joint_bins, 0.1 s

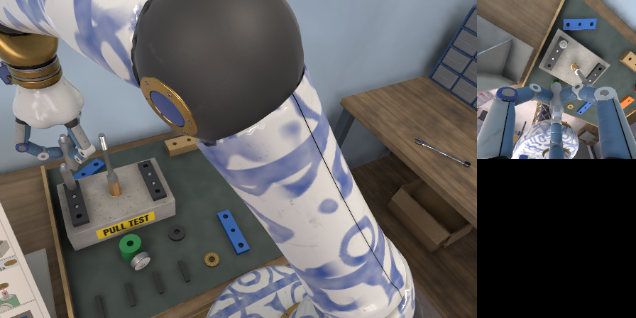R joints -52 31 -31 83 16 71 109, 492 257 1027, 0 -1 -100, 1 -100 1, 13, tips 0 -14 131, 13 7 132, -13 7 132. Torso joints 516. Base. Camera 42 229 1453, 56 -40 -73, -47 -88 11

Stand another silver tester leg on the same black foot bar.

127 133 130 134 131 118 128 0 128 128 128 128 128 128 128 128 128 128 128 128 128
